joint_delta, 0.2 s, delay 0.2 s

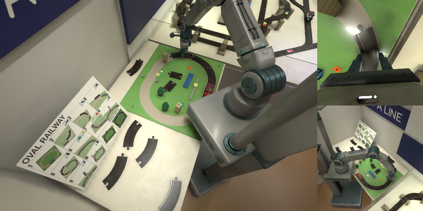R joints 5 60 0 87 0 33 -68, 627 -42 824, 0 0 -100, 90 -44 0, 51. Torso joints 612. Base. Camera -109 516 1617, 45 -23 -86, -43 -90 2

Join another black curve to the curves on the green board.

R501505500500499495499491
